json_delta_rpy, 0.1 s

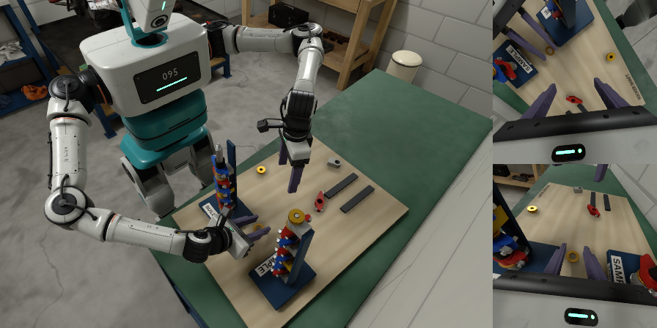R 536 7 40, 0 82 -58, 100 0 0, 43. L 514 131 166, 0 0 -100, -86 51 0, 96. Base. Camera 832 -311 835, -49 43 -76, 66 76 1

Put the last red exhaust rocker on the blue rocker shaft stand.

{"left": {"position": {"x": 13.5, "y": 14.8, "z": -17.3}, "rotation": {"roll": 0.2, "pitch": 0.0, "yaw": -3.9}}}
